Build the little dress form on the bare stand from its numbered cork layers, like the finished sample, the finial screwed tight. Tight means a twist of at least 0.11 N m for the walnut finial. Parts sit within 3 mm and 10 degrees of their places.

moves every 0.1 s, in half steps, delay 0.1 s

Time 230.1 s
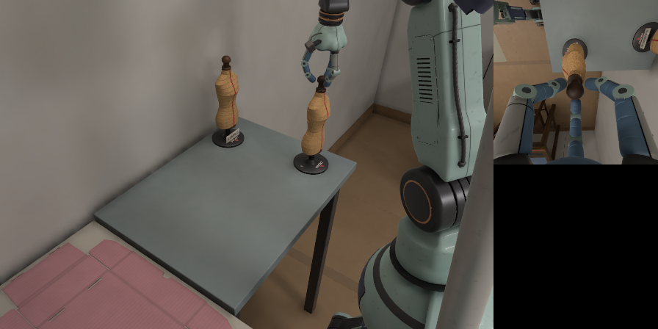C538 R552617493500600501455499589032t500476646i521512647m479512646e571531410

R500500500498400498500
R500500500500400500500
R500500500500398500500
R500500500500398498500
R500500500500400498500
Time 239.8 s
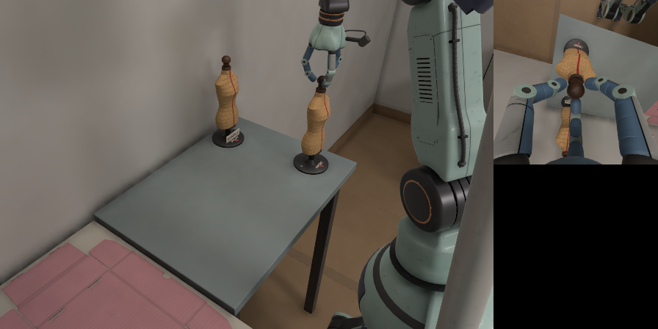C538 R552617493500600500422500438030t500477646i520512647m480512646e571531411

Rt500504500i496498500m504498500
Rt500501500i499499500m501499500
Rt500506497i492495495m508495496
Rt500511495i485491492m515492492
Rt500512494i484491491m516491491
R500500500500522500500t500509496i488493494m512493494
R500500500500562500500
R500500500500592500500
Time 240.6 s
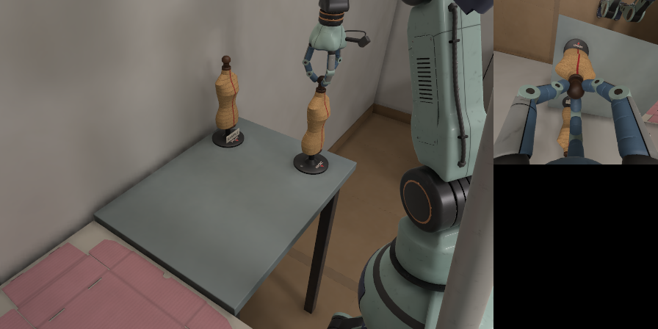C538 R552617493500600500418500443021t500481646i516509646m484510646e571531411

R500500500500600500500t500510496i487493493
R500498500500600500500t500511495i485492492m514491492
R500500500500600502500t500513494i483491490m516490491
R500500500502600502500i482491490m517490490
R500498500500600500500
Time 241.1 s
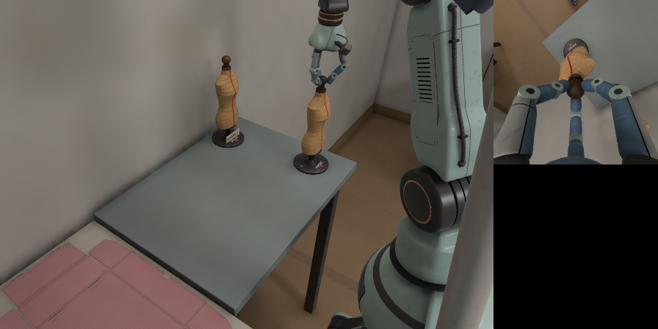C538 R552617493500600500405500531021t500481646i516509646m485509646e571531411

R500498500500602500500
R500500500500602502500
R500498498502602502500
R500498500500600500500
R500500500500600500500
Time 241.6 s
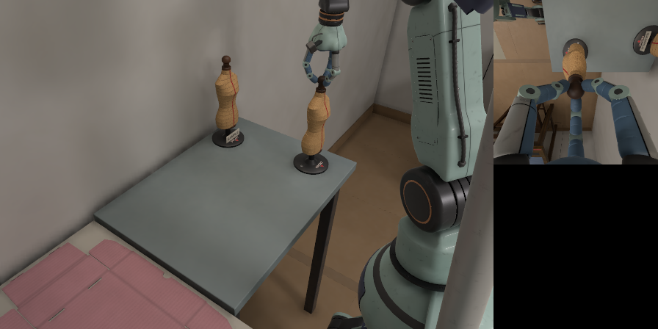C538 R552617493500600500470500595021t500481646i516509646m485510646e571531411

R500498500502602502500
R500498500502602502500
R498500500500600502500
R498500500500598500500
R500498500500602500500m516489491
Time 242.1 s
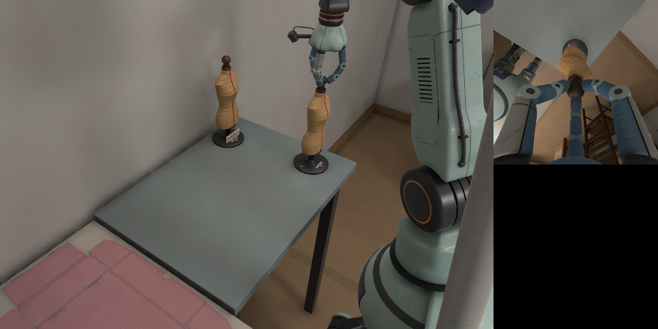C538 R552617493500600500560500580021t500481646i516509646m485510646e571531411

R500498500500602500500
R500500500502600502500
R500500500502600502500
R500498500500600500500
R498498500500600500500
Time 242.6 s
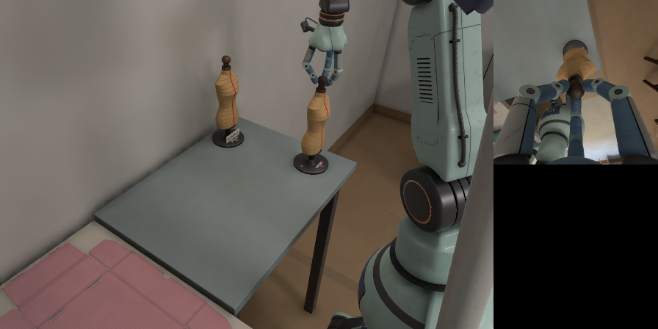C538 R552617493500600500600500497021t500481646i516509646m485509646e571531411

R498500500500600500500
R500500500500600500500
R500498500502600500500
R500498500502578500500
R500500500500538500500
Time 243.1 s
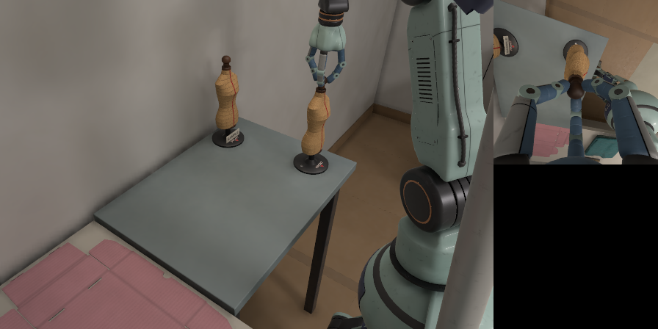C538 R552617493500600500556500417021t500481646i516509646m485509646e571531411

Rt500511495i484493491m513491492
Rt500508496i487495493m510492494
hold
Rt500504498i493497497m505496497
Rt500501500i500499500m501500500
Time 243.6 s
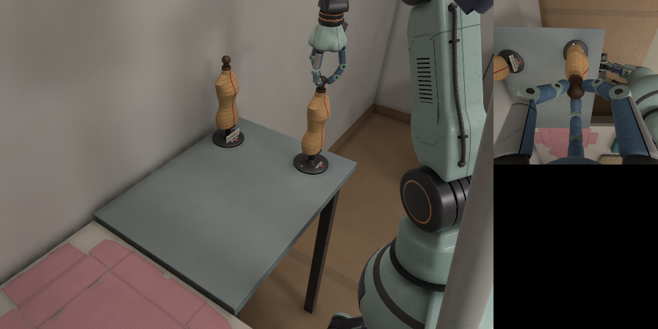C538 R552617493501600500541500409021t500481646i516509646m484509646e571531411

Rt500498500i502501500m499501500
Rt500497500i503501500m498502500
Rm498501500
Ri501501500
Ri501501500m498501500
Rt500499500i501501500
R500500500500478500500m498501500
R500500500500436500500i501501500
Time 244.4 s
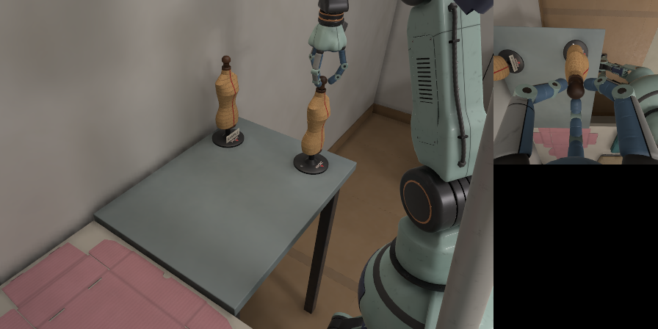C538 R552617493501600500543500410029t500477646i520511646m480512646e571531411

R500500500500406500500t500499501
R500500500500398500500
R500500500500400500500
R500500500500398498500
R500500500500398498500
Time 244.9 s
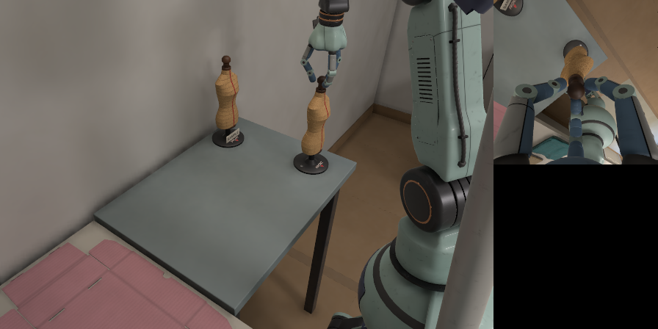C538 R552617493500600500597500475032t500476647i521512646m479512646e571531411

R500500500500398500500
R500500500498398500500
R500500500500398498500
R500500500500396498500
R500498500500398500500
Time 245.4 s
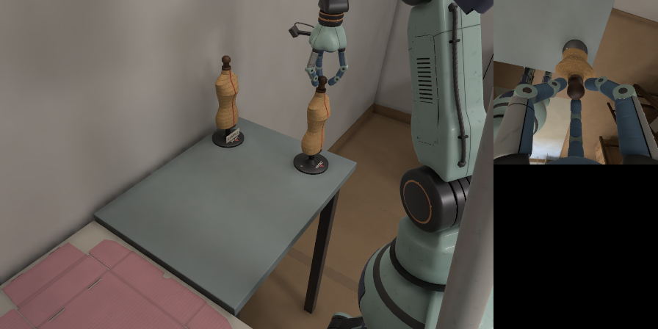C538 R552617493500600501575499566032t500476647i521512646m479512646e571531410

R500500500498398500500
R500500500500398498500
R500500502500398498500
R500500500500396498500
R500500500498398500500
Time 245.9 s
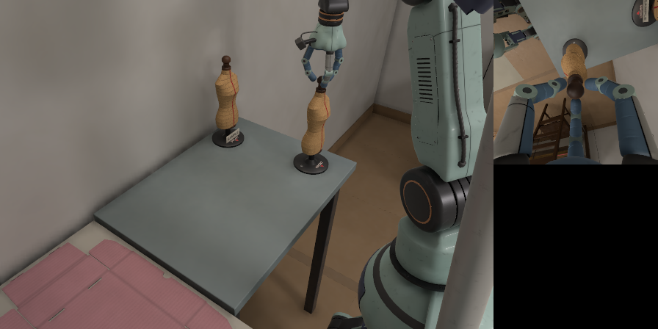C538 R552617493500600501487499599032t500476647i521512646m479512646e571531410

R500500500498398500500
R500500500500398498500
R500500500500400498500
R500500500500398500500
R500500500500398500500
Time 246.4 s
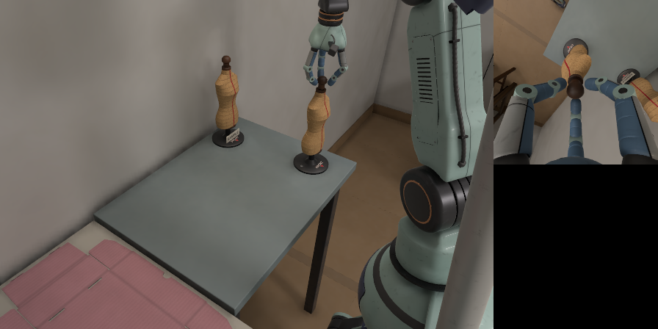C538 R552617493500600500411500546032t500476647i521512646m479512646e571531411

R500500500500396498500
R500500500500398498500
R500500500500400498500
R500500500500398498500
R500500500500398500500
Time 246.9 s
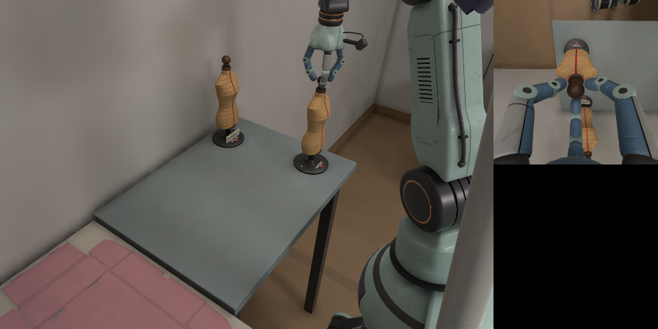C538 R552617493500600501412501452032t500476647i521512646m479512646e571531411

R500500500498398500500
R500500500500398498500
R500500500500398498500
R500500500500420500500
R500500500500462500500
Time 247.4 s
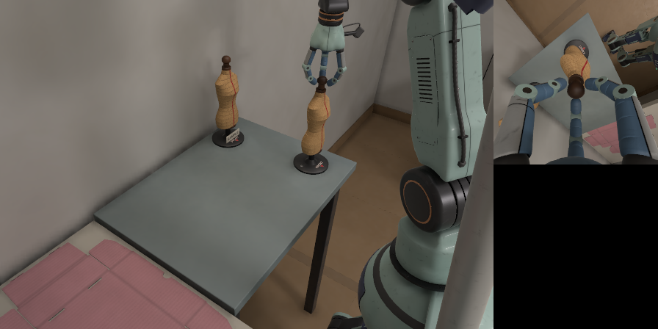C538 R552617493500600500488500401032t500476647i521512646m479512646e571531411

R500500500500490500500
hold
hold
Rt500506500i497498501m503498501
hold
Rt500506499i496498500m504498500
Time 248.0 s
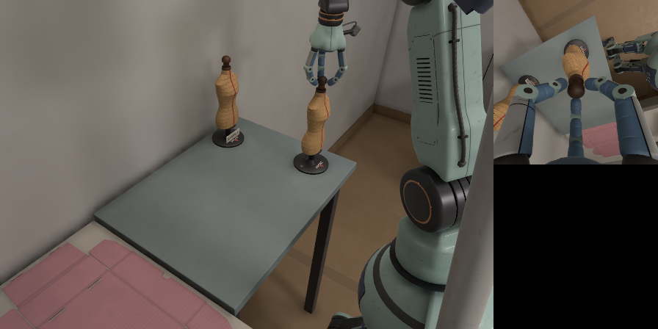C538 R552617493500600500497500400028t500479647i520512647m480512647e571531411

Rt500501500i495497500m505497500
Ri499499499m505497499
Rt500504498i496497498m504498498
Rt500512495i487492493m512493493
Rt500516492i482490490m516491490
R502500500500522500500t500514493m515491491
R500500500500562500500
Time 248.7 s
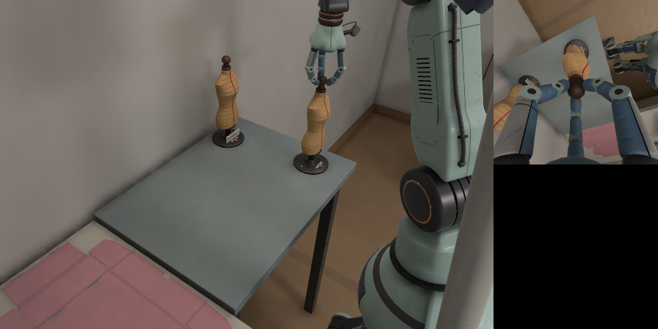C538 R552617493500600500497500400021t500482647i517510647m484509646e571531411

R500498500500590500500t500513494
R500498498500600500500t500514493i482490490m515490491
R500498498500602502500t500516493i480489489m517489490
R500498498502602502500t500518491i478488487m520487488
R500498498500600500500i477487486m521487487
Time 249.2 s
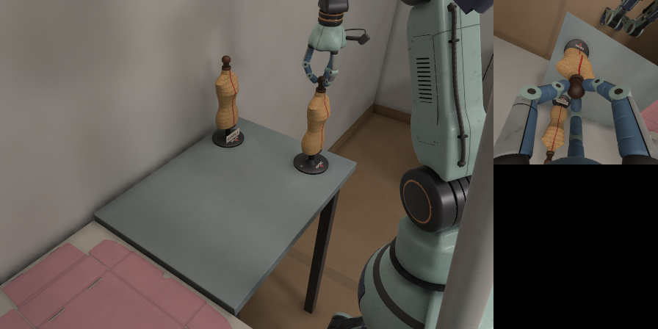C538 R552617493500600500427500431021t500482646i517509646m485509646e571531411

R500498500500600500500
R500498500500600502500
R500498498500602502500
R500498500500600500500
R498498500500600500500
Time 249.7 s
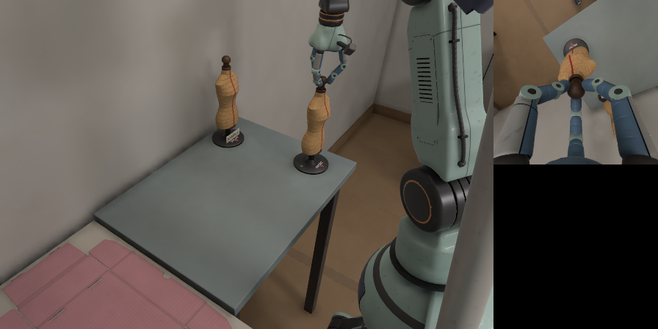C538 R552617493500600500402500520020t500482646i517509646m485509646e571531411

R498498500502600502500
R498498500502600502500
R498498500500600502500
R498498500500600502500
R498498500500600500500i477488487m520486487
